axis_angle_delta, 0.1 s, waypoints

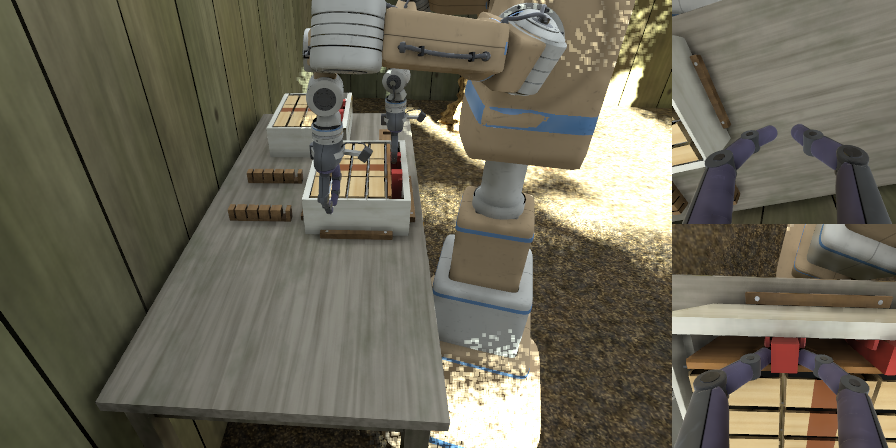R 316 -155 123, -1 0 -100, -25 97 0, 23, tips 0 -20 146, 0 20 146. L 340 308 236, 0 -1 -100, -6 100 -1, 13, tips 0 15 146, 0 -15 146. Base. Camera 50 1011 728, 30 -75 -58, -94 -34 -4

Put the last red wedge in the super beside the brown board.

right position: 0.0 0.0 -0.1; gripper: 3.6; thumb: 0.0 -0.7 0.0; index: 0.0 0.6 0.0
left position: 0.0 -0.1 0.0; rotation: 1.00 0.02 -0.06 0.1; gripper: 1.3; thumb: 0.0 0.0 0.0; index: 0.0 0.0 0.0
